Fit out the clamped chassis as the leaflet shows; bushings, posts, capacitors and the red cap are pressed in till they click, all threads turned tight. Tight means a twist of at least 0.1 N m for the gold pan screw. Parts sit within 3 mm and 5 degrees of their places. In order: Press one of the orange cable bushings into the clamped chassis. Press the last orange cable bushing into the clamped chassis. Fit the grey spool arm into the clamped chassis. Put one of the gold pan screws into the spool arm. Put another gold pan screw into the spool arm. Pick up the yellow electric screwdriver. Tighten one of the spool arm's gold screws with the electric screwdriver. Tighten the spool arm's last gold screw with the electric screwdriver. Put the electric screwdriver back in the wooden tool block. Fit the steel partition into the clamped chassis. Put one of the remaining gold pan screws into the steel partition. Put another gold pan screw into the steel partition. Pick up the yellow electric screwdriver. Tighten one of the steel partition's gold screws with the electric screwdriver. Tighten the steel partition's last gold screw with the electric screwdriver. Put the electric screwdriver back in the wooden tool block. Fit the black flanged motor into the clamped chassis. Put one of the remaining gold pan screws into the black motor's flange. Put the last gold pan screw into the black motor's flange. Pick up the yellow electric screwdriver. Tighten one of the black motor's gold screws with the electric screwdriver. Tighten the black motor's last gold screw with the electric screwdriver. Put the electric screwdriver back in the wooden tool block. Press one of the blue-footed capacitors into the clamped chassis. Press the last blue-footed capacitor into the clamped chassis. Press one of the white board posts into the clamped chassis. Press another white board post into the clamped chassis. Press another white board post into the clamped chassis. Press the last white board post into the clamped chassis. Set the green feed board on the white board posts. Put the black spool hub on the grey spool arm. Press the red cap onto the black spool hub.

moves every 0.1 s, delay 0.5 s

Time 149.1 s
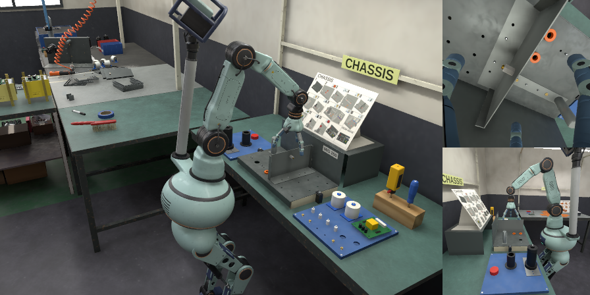C527 R587696639498600501454498589142t500419647i569540647m430540647e521583616

R501503459499514499500t500505500i490494500m510494500
R501512459499514500500t500506500i489494500m511494500
R501518460499514500500t500508500i490494500m510494500
R501522461499514500500t500508500i490494499m510494499
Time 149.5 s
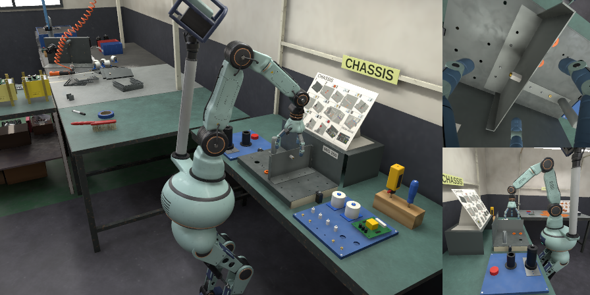C527 R587694630498600502460497592119t500432647i558534647m442534647e518582614

R501524462499514500500t500508500i490494495m510494495
R502524463499513499500t500508500i490494492m510494492
R502524463499513499500t500509500i488493487m512493487
R502524463499514500500t500511495i490494490m511494490
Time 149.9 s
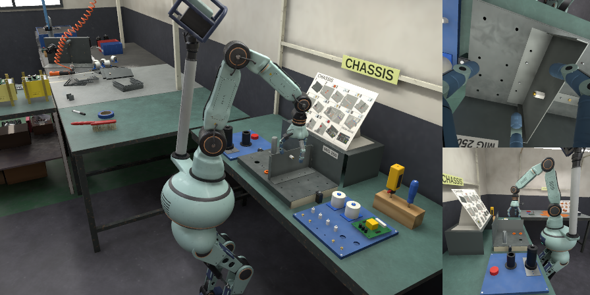C527 R588696612499600502480498598096t500439647i546527647m454527647e519582611

R503524462498515500500t500512492i490495494m510494494
R503524461498515500500t500512489i491495498m509495498
R503523462499515500500t500513491i490494500m509494500
R503523462499515500500t500510494i496497500m504497500
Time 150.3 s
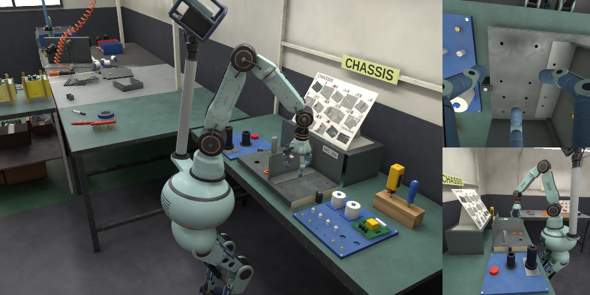C527 R588707595500600502501498600069t500450647i533519641m467519641e528585607

R502524464499515500500t500507497i496497500m504498500
R502526469499513500500t500505499i498499500
R501526479499509500500t500505500m502499500
R500525488499505499500t500505500
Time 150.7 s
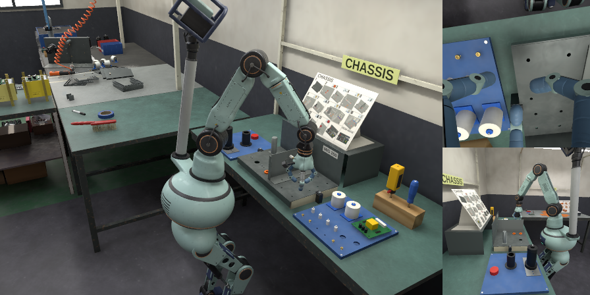C527 R589717578500600501523499597040t500465637i521512633m479512633e538590600

R500519495499502499500t500504499i497499499m502499499
R500512499t500508495i490494493m510494493
R500506501t500503499i497498498m503498498
Rt500507497i492495495m508495495
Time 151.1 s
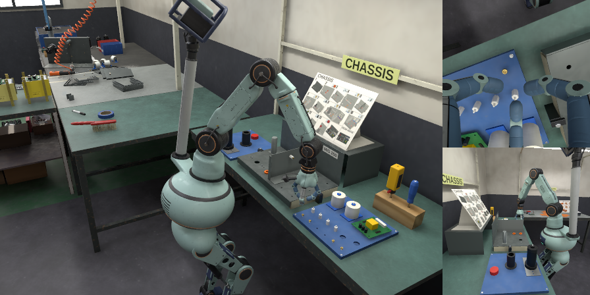C527 R590730563499600501543500590026t500475633i516509633m484509633e547597591

R500500500t500499503i506503504m495503504
Rt500499502
hold
R500504499
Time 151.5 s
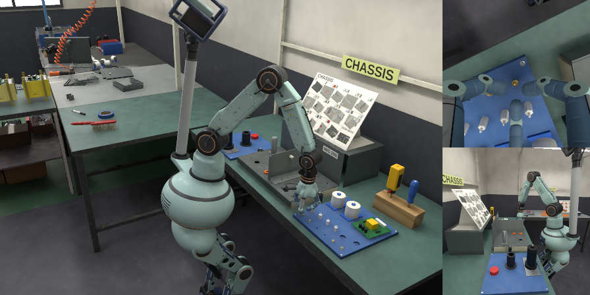C527 R590735562500600500545500589013t500482630i511506630m489506630e551600589

R499509499
R499513498
R500513499
R500510499
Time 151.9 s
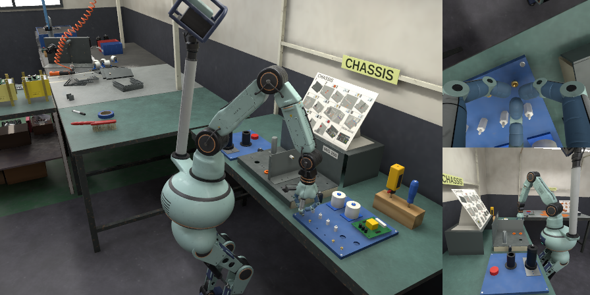C527 R590736562500600500545500589018t500482632i515508632m486508632e551600589

R500506500
hold
R500502500
Rt500505500i496498500m504498500
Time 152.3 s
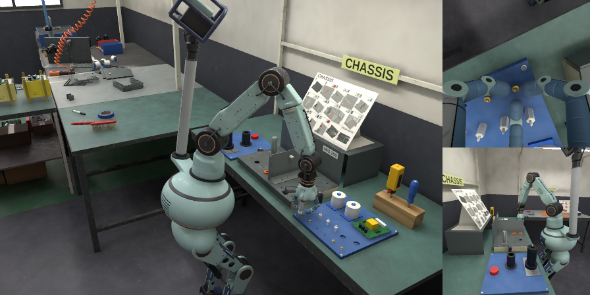C527 R590740561500600500545500589020t500482632i516509633m485509633e554603587

hold
Rt500505500i496498500
Rt500504500i496498500m504498500
Rt500503501i496498501m504498501
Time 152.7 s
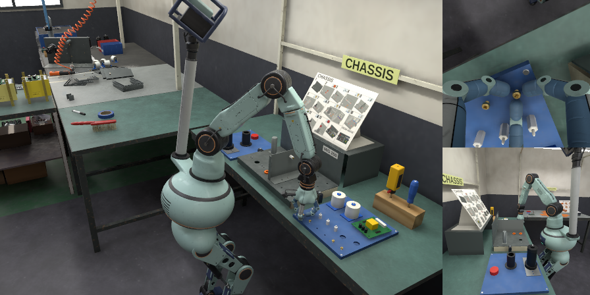C527 R590742561500600500545500589019t500482632i516508632m485508632e555604587

Rt500499500i500501500m500500501
Rt500500499i498499498m502499498
Rt500502498i497498497m503498497
Ri496498498
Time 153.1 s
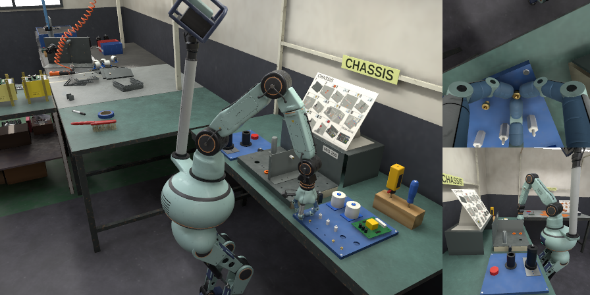C527 R590742561500600500545500589008t500488632i511506632m489506632e555604586

hold
hold
R499497500
R499492500
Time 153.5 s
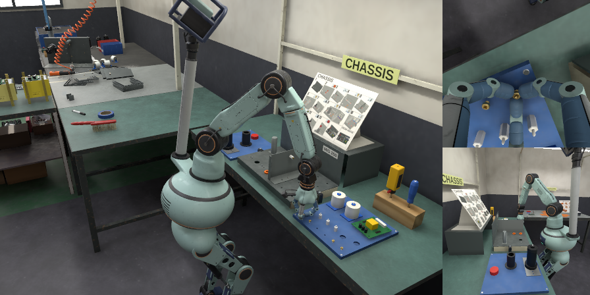C527 R590742561500600500545500589008t500488632i511506632m490506631e555604586

R500488500
R501485502500499500500
R502481510500496499500
R504478520501491499500
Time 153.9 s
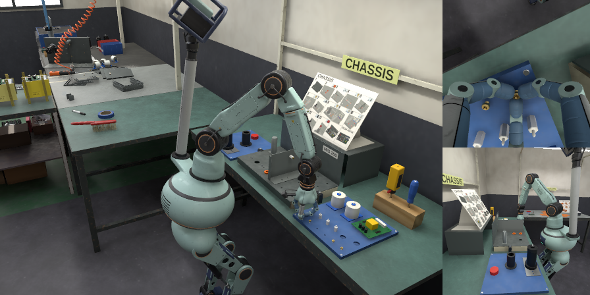C527 R590742561500600500545500589007t500489632i510506632m490506631e555604587

R506478533501485498500
R509480543501481496500
R511483550502479496500
R511487551503479496500
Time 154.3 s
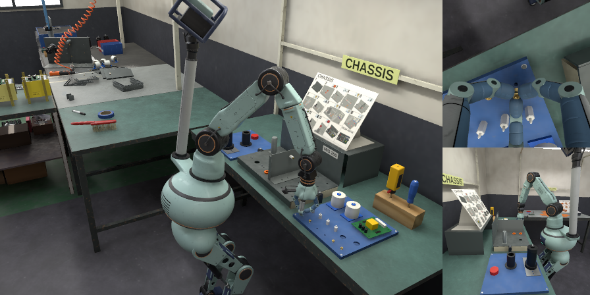C527 R591735563501600500542500591007t500489632i510506632m490505632e550599589

R511490551503480496500
R512490552504480496500
R512490552504480496500
R512490551504480496500
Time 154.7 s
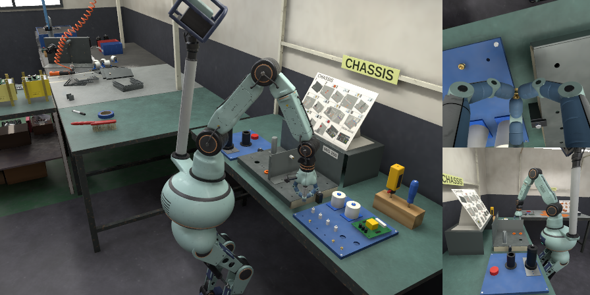C527 R594726580505600502517497598007t500489632i510506632m490505632e544593599

R512492551505480497500
R512494551505480497500
R512500548505480497500
R511506544504482498500
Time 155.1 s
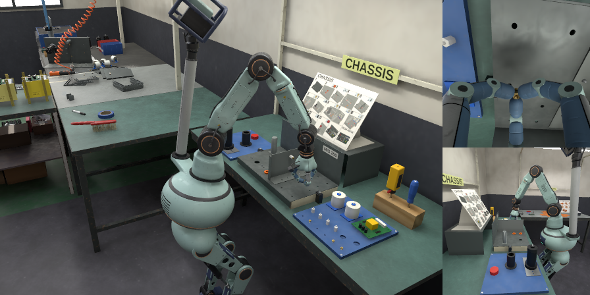C527 R600721606510599509483493598007t500489632i510506632m490505632e540591608

R508514532503488499500
R505520519502494500500
R503520509501498500500i498497498
R502516504
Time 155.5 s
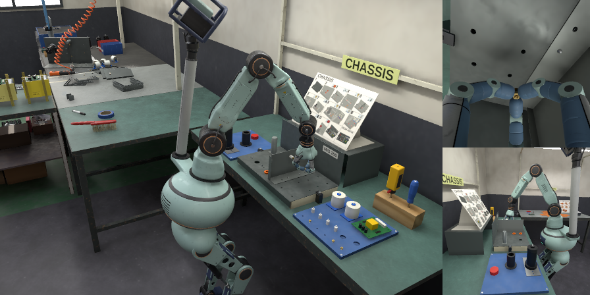C527 R604719626510598517457489589007t500489632i510506632m490505632e541592614

R501508502
hold
hold
hold
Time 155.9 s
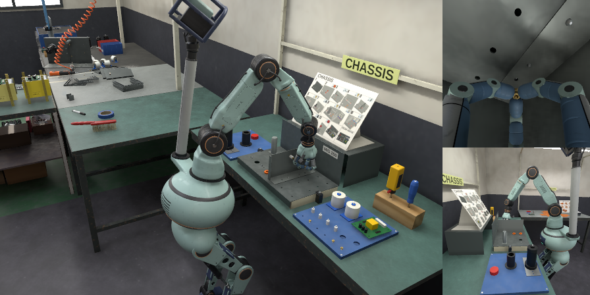C527 R607727636508598520446487583007t500489632i510505632m490505632e548597617

R500502500
R500504501
R501505501i497499498m502498499
R501505501
R500504501
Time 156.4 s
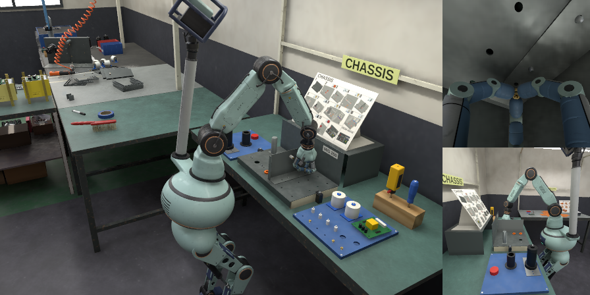C527 R607729636508597521446487583007t500489632i511504632m490505631e549598618

R500502501
R500501500
hold
hold
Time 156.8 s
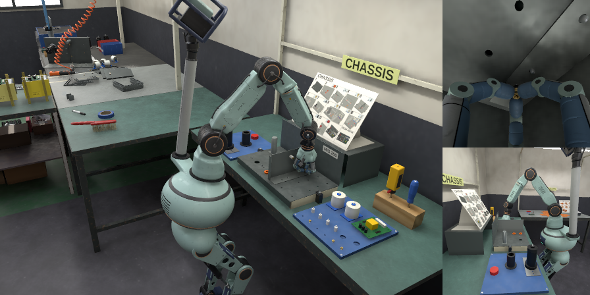C527 R607731637508597521446487583007t500489632i510505632m490505632e551599618

hold
R500500501
R500501501
R500503501
R500503500
R500503501
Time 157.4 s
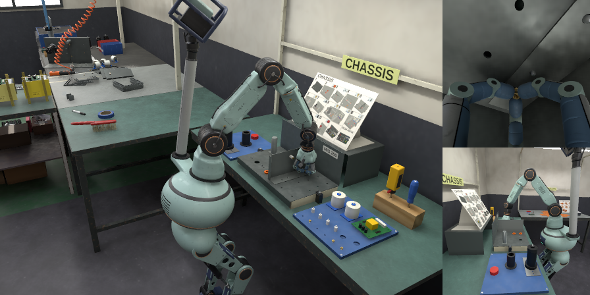C527 R607731637508597521446487583007t500489632i510505632m490505632e551600618

R500503501
R501502502
Ri498500499m504498497
R501501502m504499498
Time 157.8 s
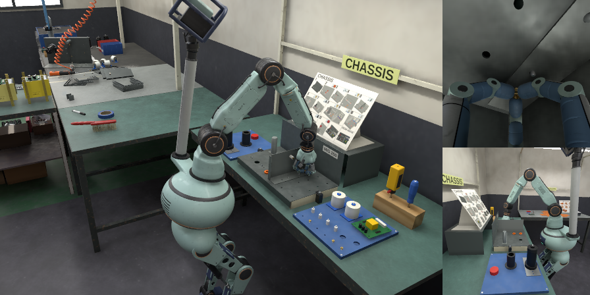C527 R607732637508597521446487583007t500489632i510505632m490505632e552600618

hold
hold
Rm502499499
Rt500501500i499500500m501500500
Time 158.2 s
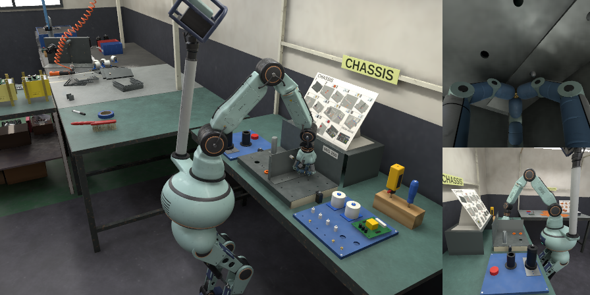C527 R608733638508597521446487583007t500489631i510505631m490505631e552601619

Rt500499500i501500500m499501500
Rt500498500i502501500m498501500
hold
R500501501
hold
R500497499
R499494498i499500500
R499492498
R499492498t500499500i500501500m499501500
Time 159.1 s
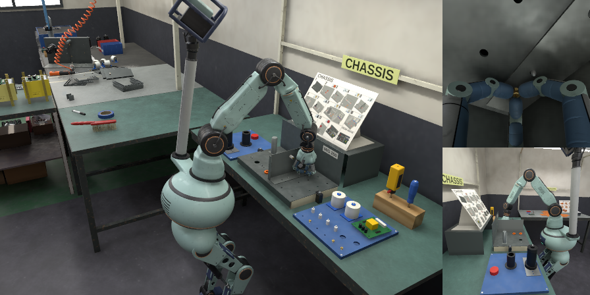C527 R608733638509597521446487583011t500487631i513506631m489506631e552601619

R499495498t500499501i501501501m499501501
hold
R500500500i501501501m499501501
hold
R500499500
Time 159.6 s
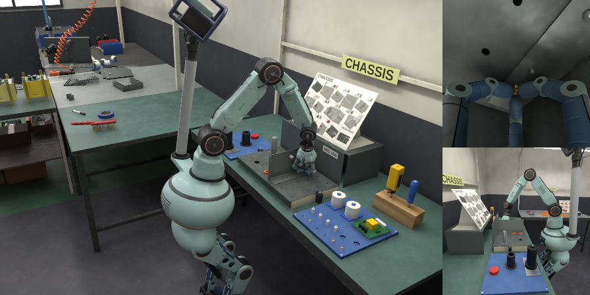C527 R607730637509597521446487583011t500486632i512506631m488506631e550599618

R500494499
R499488497t500497500i502502500m497502500
R498483494
R498481488t500497500i502502500
R497483475499501500500
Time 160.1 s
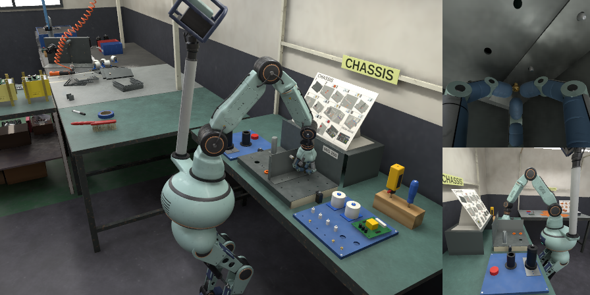C527 R607729637508597521446487583014t500485633i513507632m487507632e550599618

R496487462498503501500
R495492452497503502500
R494498449496503502500
R494502448496503502500
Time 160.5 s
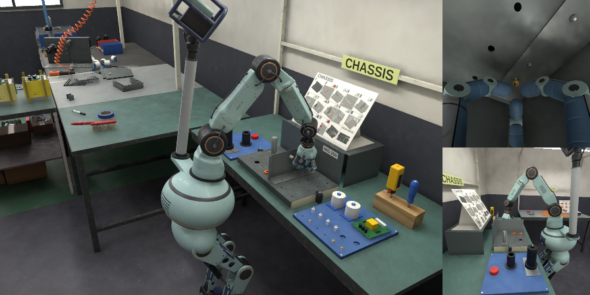C527 R607723634509597521446487583019t500483633i515509632m485509632e545595616

R493505447495504502500
R492506448495504502500
R492507449495503503500
R493506448494503503500
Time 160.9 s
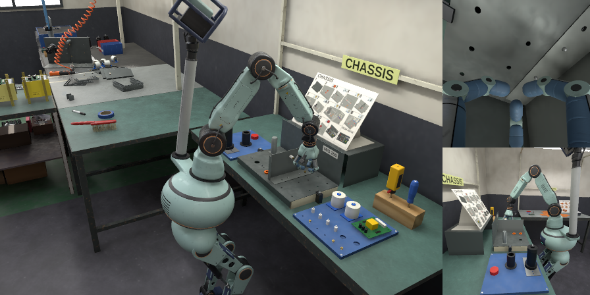C527 R605719615508598517450489586020t500482633i515509632m484509632e542592610

R494505447494503503500
R493505447495504502500
R493507448496504502500
R493511449496503502500
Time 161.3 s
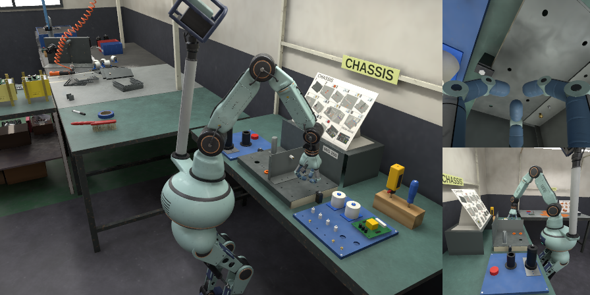C527 R602721595506599511455493589020t500482633i515509632m484509632e544593602

R494515452496503502500
R494519464497503501500
R496522477
R498520489499501500500
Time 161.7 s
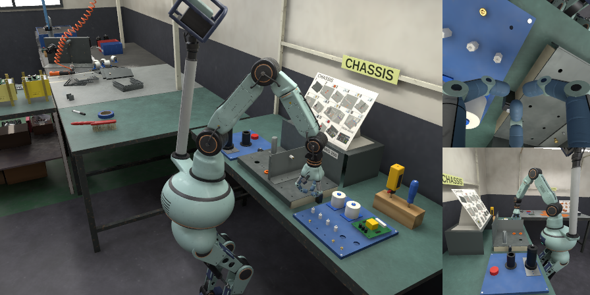C527 R598724568502600504460497592020t500482633i515509632m484509632e546596594

R500515497
R501508501
R500503501
hold
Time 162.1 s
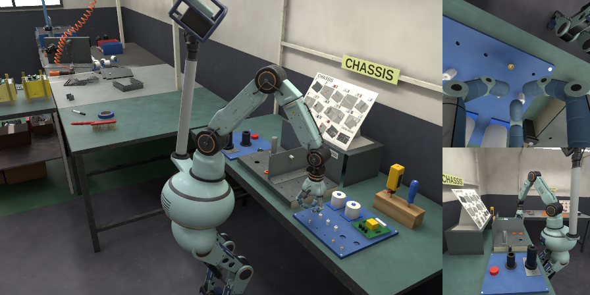C527 R596730553500600501463499593020t500482633i515509632m484509632e551601584

hold
R501504499
R501509499
R500512499
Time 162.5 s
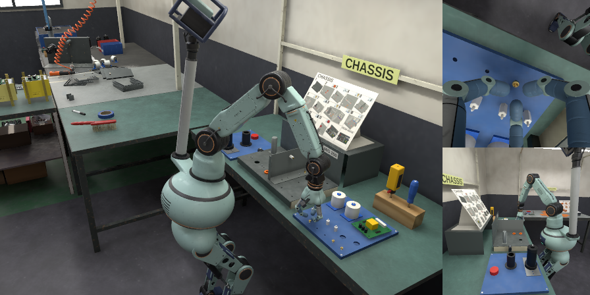C527 R595736551500600500464500593020t500482633i515509632m484509632e553604583

R500513499
R500511499
R500507500
hold
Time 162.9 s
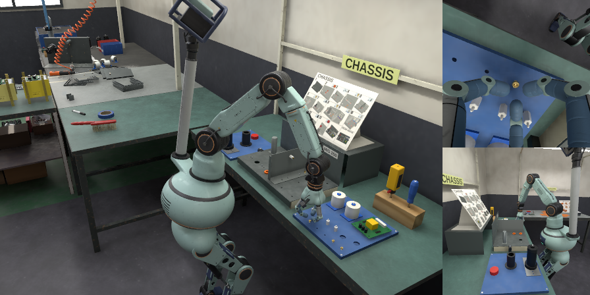C527 R596738551500600500464500593020t500482633i515509632m484509632e554605582

hold
Rt500505501i496498501m504498501
hold
hold
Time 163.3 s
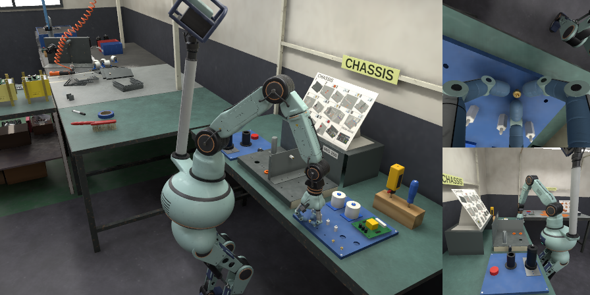C527 R596742551500600500464500593020t500482632i515509632m484509632e557607581

Rt500504500i496497500m504498500
Rt500504500i496497500m504497500
Rt500504500i496497500m504497500
Rt500500499i498499498m502499498
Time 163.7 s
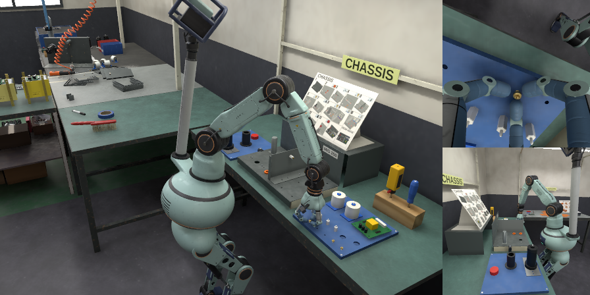C527 R596742551500600500464500593012t500487633i512507633m487507633e557607581

Rt500501498i496498497m504498497
hold
hold
R500497500i497499498m503499498
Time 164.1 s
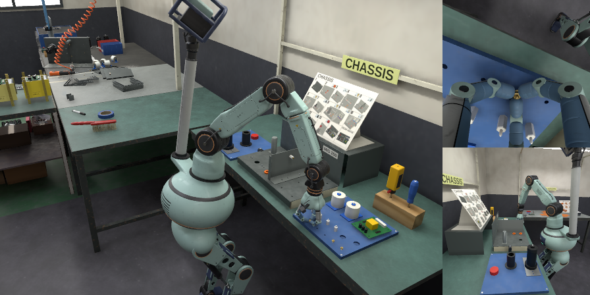C527 R596742551500600500464500593007t500489633i510506633m489506633e557607581

R500493500
R500489500
R499486501
R498482509500500501500
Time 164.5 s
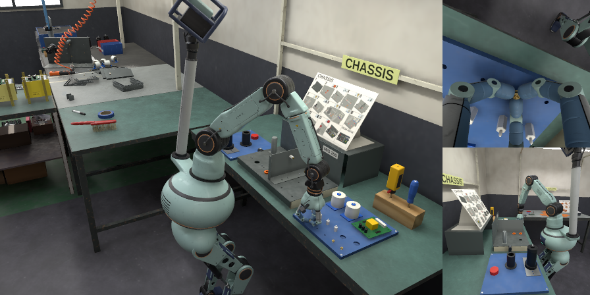C527 R596742551500600500464500593007t500489632i510506632m490506632e557607581

R496479519500500502500
R494478531501500503500
R491479542501499504500
R490483548501499504500
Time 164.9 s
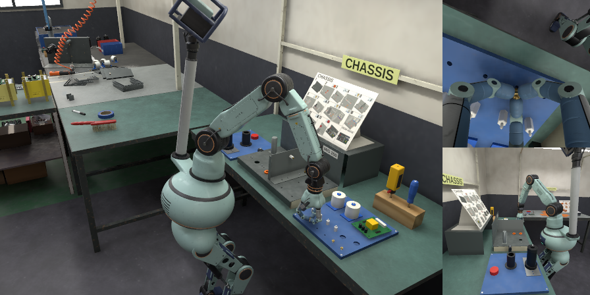C527 R595737551500600500464500593007t500489632i510506632m490506632e554605582

R490487550502500505500
R490490550502500506500
R490490550502499507500
R490490551502499507500
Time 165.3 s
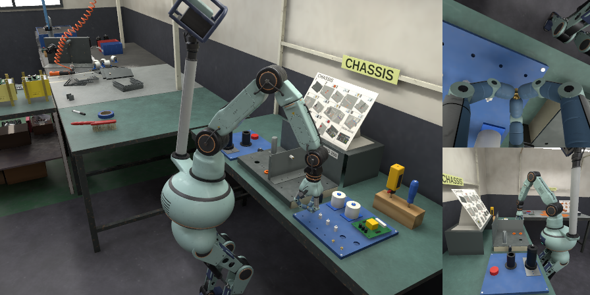C527 R593728564497600500464498593007t500489632i510506632m490506632e548598591

R490490550502500506500
R489491551502500505500
R489494551502500505500
R488501547502500504500
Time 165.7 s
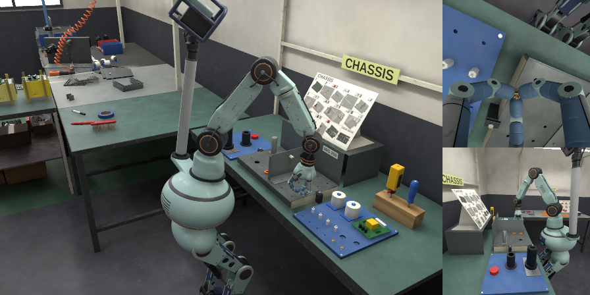C527 R588723586489599502463494593007t500489632i510506632m490506632e544593602

R488507541502500503500
R490514528
R493518514
R495518505
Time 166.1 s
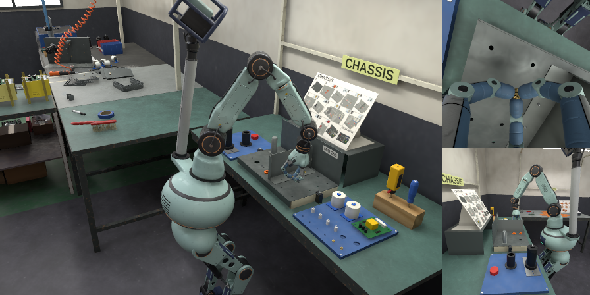C527 R582719610480598504464489593007t500489632i510506632m490506632e540591610

R497515502
R498509500
hold
hold
